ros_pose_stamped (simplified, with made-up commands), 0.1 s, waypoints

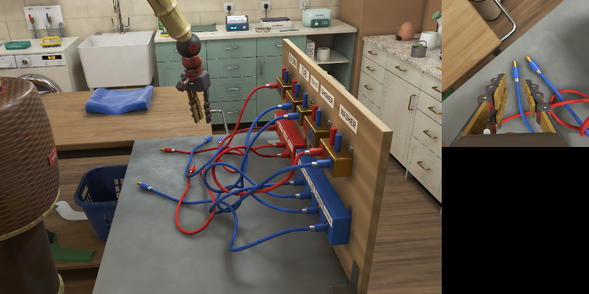R 618 407 112, 12 16 -98, 80 -60 0, 31. Base. Camera 593 -995 664, 5 90 -44, 100 -8 -4
pose: {position: {x: 0.6176, y: 0.4070, z: 0.1119}, orientation: {x: -0.890, y: -0.444, z: -0.092, w: 0.044}}
gripper: {position: 0.0309}
base: {forward: 0.0000, left: 0.0000, turn_left: 0.000}

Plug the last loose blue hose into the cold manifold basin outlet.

pose: {position: {x: 0.6176, y: 0.4070, z: 0.0619}, orientation: {x: -0.874, y: -0.474, z: -0.093, w: 0.049}}
base: {forward: 0.0000, left: 0.0000, turn_left: -0.001}
